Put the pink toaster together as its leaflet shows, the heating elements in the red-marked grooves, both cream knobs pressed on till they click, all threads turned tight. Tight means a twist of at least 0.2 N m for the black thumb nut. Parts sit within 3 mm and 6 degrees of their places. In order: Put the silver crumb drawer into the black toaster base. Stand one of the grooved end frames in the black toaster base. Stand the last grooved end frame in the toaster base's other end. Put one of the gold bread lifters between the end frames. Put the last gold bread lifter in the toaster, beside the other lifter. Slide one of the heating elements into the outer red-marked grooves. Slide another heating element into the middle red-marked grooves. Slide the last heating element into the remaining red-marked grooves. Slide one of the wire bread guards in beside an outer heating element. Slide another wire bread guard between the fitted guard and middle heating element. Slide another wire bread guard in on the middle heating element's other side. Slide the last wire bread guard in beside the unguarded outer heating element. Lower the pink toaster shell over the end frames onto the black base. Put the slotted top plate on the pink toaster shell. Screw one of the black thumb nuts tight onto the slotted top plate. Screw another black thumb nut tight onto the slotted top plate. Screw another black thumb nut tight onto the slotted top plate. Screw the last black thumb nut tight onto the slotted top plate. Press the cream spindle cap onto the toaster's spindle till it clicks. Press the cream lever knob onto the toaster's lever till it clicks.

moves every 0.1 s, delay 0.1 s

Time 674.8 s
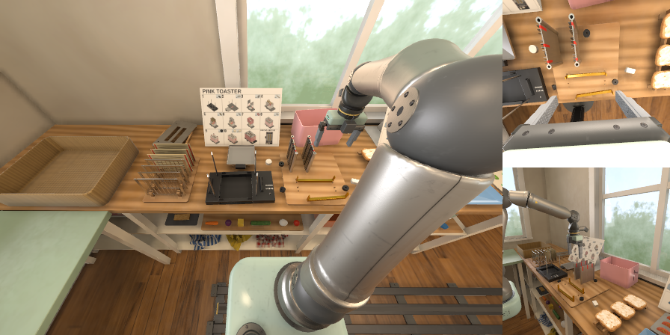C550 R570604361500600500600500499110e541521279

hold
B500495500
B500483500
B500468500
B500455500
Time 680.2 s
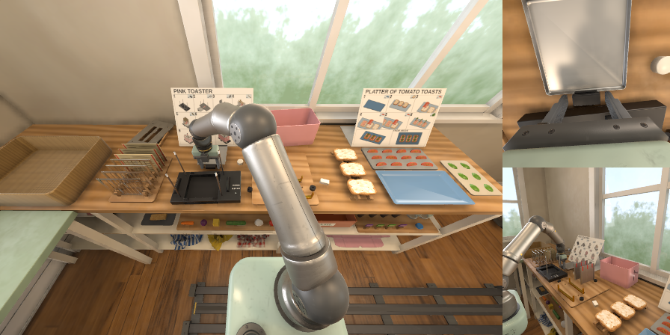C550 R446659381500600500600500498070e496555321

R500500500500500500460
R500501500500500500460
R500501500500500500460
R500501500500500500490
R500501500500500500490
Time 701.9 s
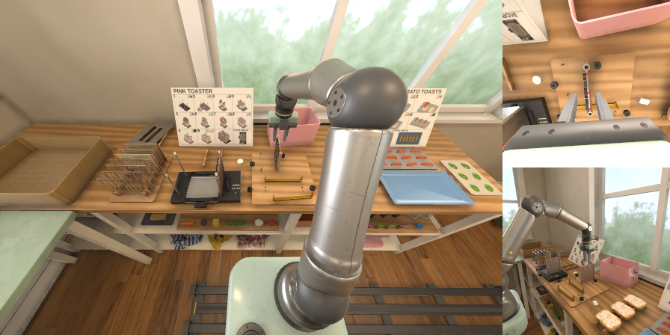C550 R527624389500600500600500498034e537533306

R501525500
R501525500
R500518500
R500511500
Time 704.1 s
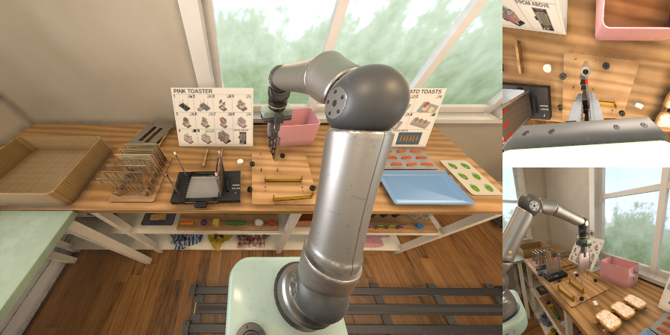C550 R515612387500600500595500531011e534530302

R456476492500465500500
R457476492499464500500
R456477491500464500500
R457479491500465500500
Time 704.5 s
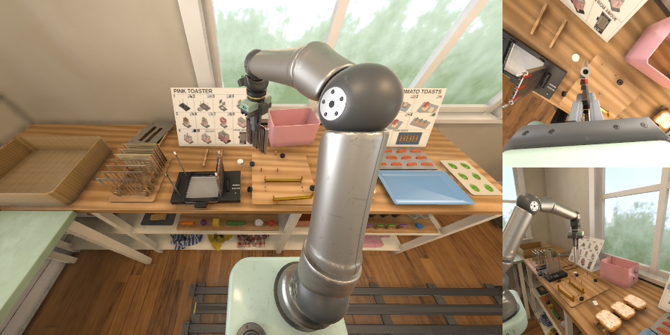C550 R496602384500600500565500576011e531530302

R457478490500465500500
R457480489500465500500
R457481488500465500500
R458483487499465500500
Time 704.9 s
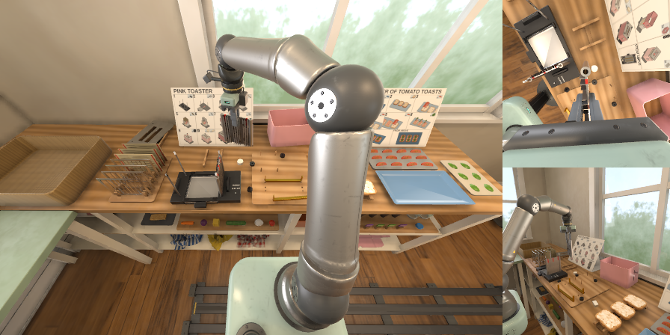C550 R477593380500600500517500599011e526531304

R458484487499465500500
R459485485500465500500
R459487484500464501500
R460490482500464501500
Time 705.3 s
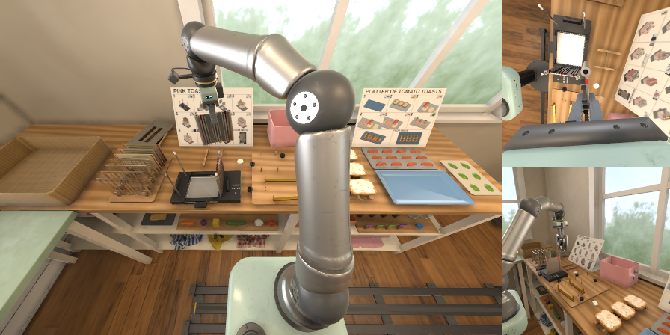C550 R458586373500600500462500593011e519534307

R460492481500465500500
R460494479500465500500
R461496478500465500500
R462497478500465500500
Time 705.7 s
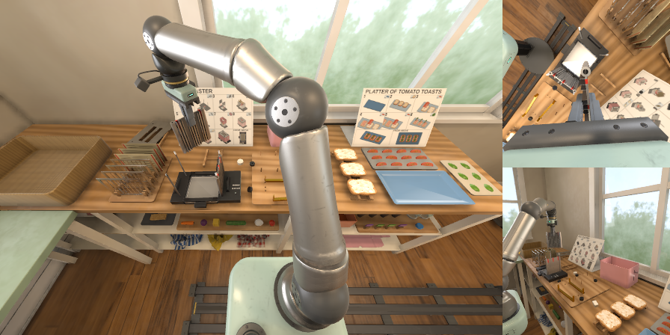C550 R441584365501600500420500560011e511538310

R462496477500465500500
R465497479500468501500
R470499482500472501500
R476504486500478500500
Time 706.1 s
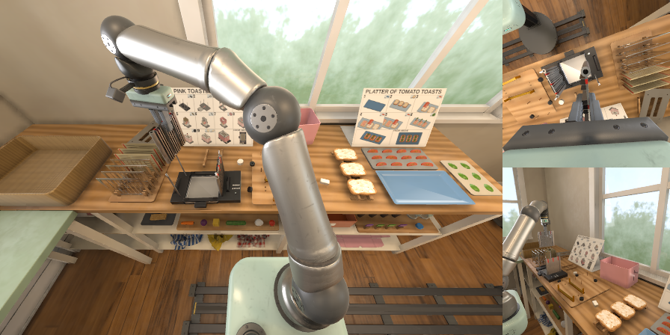C550 R425582356500600500401500514011e502542311

R482509489500484500500
R491511494500491500500e498505505
R497510498500497500500
R499507500
